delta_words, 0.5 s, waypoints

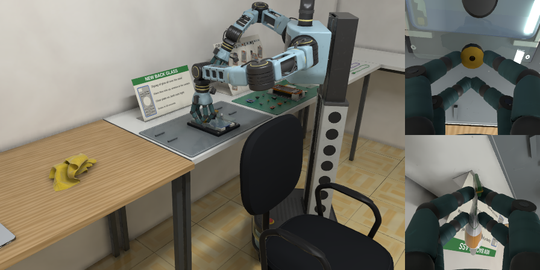R 55 533 1877, -46 88 -10, 29 4 -96, 0, tips 19 -4 129, 19 9 129, -19 13 129, -19 -11 130. L -1 633 1495, 0 100 0, 78 0 -62, 20, tips 20 18 130, 19 -18 130, -19 -7 129, -19 4 129. Base. Camera 685, 0 43 90, 100 0 0

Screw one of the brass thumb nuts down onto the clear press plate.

R right 0t500510495i500484492m501482492r501518491 L right 0 tipaway 0 open 24t499512500i500489500m500482501r500522501 B500500500
